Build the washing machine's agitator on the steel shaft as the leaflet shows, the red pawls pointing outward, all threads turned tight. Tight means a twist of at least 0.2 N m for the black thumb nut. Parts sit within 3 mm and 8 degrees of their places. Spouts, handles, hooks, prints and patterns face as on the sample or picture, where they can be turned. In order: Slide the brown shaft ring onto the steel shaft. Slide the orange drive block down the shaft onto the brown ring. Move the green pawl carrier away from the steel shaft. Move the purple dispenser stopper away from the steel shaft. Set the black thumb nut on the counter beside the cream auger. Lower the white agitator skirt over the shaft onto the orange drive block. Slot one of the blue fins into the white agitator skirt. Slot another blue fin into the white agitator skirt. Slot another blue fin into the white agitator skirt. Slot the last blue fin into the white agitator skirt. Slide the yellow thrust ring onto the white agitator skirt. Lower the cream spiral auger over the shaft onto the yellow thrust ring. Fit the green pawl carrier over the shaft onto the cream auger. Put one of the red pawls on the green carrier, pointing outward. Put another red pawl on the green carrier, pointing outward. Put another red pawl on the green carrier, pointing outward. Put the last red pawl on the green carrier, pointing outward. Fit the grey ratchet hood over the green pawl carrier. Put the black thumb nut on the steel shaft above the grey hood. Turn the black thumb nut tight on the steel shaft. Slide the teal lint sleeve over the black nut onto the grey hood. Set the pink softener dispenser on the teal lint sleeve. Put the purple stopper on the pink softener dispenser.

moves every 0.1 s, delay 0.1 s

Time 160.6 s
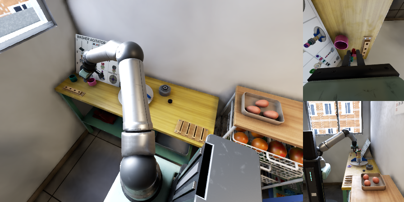C551 R390661423452586516471501404016e482573363

R504536493499493500500
R502526497
R501516499
R500510500
R500505500
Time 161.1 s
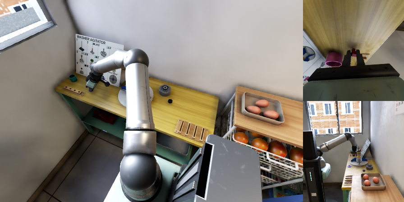C551 R391676420451586511479500402016e483581366

hold
hold
R500500500500500500522
hold
hold
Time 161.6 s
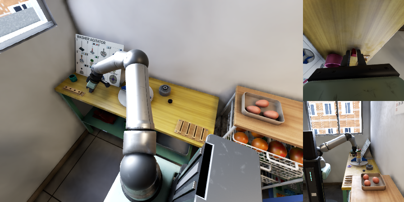C551 R391677420451586511479500402038e483581367

hold
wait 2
R500492500
R500485500500499499500
R501482499500491496500
R501484498499483492500
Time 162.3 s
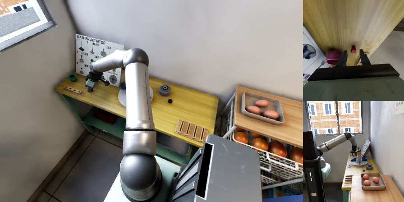C551 R391671420453588508484501401038e483579366

R502488498499476488500
R501490497501470485500
R501492497503468485500
R502492498504468485500
R502493499506468486500
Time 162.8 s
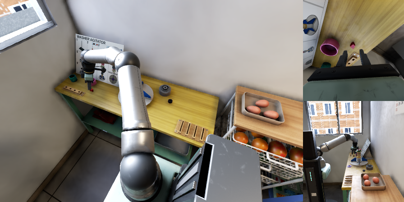C551 R392665419478597492538501408038e471584366

R502495500507469487500
R502498502509470488500e481502496
R501503502509473490500
R501507501506484494500
R500509500502495498500
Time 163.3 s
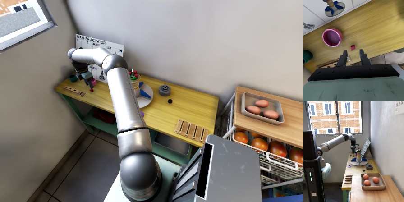C551 R393666419500600500578500437038e461585364

R500507500
hold
hold
hold
R500509501
R500517501
